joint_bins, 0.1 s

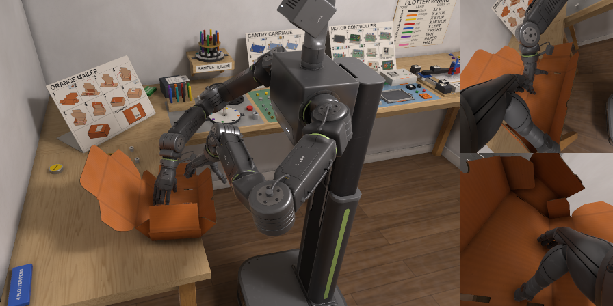R joints 47 32 -70 90 65 -47 -18, 499 -38 862, 2 2 -100, 41 91 3, 81, tips 13 -13 102, 18 92 103, 4 92 104, -10 93 100, -24 91 84. L joints 72 46 -84 134 57 -73 46, 378 63 1018, -11 9 -99, -71 69 14, 81, tips 13 21 97, 18 -101 97, 3 -101 99, -10 -101 96, -23 -97 79. Torso joints 801. Base. Camera 522 986 1769, -18 -80 -57, -98 22 1

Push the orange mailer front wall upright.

128 128 128 128 128 128 128 255 128 128 128 128 128 128 127 129 127 128 128 128 128 128 128 121 126 118 123 108 136 137 255 128 128 128 128 128 128 128 128 128 128 128 128 128 128 128 128 128 128 128
